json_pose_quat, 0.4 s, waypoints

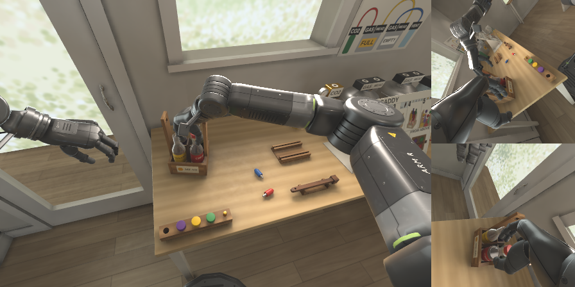R 505 39 237, 10 -7 -99, 62 78 1, 43, tips 15 18 124, 24 76 125, 6 76 125, -10 40 66, -22 39 59. L 406 271 278, 18 -1 -98, -15 99 -4, 34, tips 15 -22 124, 24 -71 125, 6 -71 125, -10 -40 66, -21 -39 60. Base. Head -5 46. Camera 73 -5 654, 69 -6 -72, -9 -100 0
{"right": {"position": [0.505, 0.039, 0.237], "rotation": [0.057, 0.331, 0.942, -0.017], "gripper": 0.043, "thumb": [0.015, 0.018, 0.124], "index": [0.024, 0.076, 0.125], "middle": [0.006, 0.076, 0.125], "ring": [-0.010, 0.040, 0.066], "little": [-0.022, 0.039, 0.059]}, "left": {"position": [0.406, 0.271, 0.278], "rotation": [0.089, -0.074, 0.993, -0.012], "gripper": 0.034, "thumb": [0.015, -0.022, 0.124], "index": [0.024, -0.071, 0.125], "middle": [0.006, -0.071, 0.125], "ring": [-0.010, -0.040, 0.066], "little": [-0.021, -0.039, 0.060]}, "base": [0.000, 0.000, 0.000], "head": [-0.089, 0.802]}

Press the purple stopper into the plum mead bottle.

{"right": {"position": [0.417, 0.060, 0.193], "rotation": [0.028, 0.428, 0.903, -0.011], "thumb": [0.015, 0.017, 0.124], "ring": [-0.010, 0.041, 0.065], "little": [-0.021, 0.039, 0.059]}, "left": {"position": [0.371, 0.244, 0.260], "rotation": [0.078, -0.057, 0.995, -0.018], "little": [-0.022, -0.040, 0.059]}, "base": [0.000, 0.001, -0.001]}
